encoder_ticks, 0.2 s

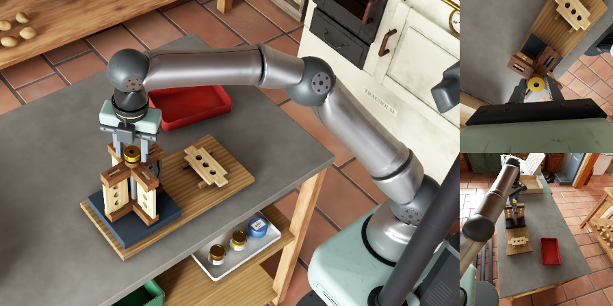R joints -27 47 57 52 -38 96 -63, 435 484 218, 0 0 -100, -75 -67 -1, 42. Torso joints 373. Base. Camera -283 911 1183, 47 -46 -75, -62 -78 9
1738,2580,2699,2634,1612,3145,1332,42,373,0,0,2048

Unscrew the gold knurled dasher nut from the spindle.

1721,2564,2646,2633,1651,3134,1616,42,373,0,0,2048
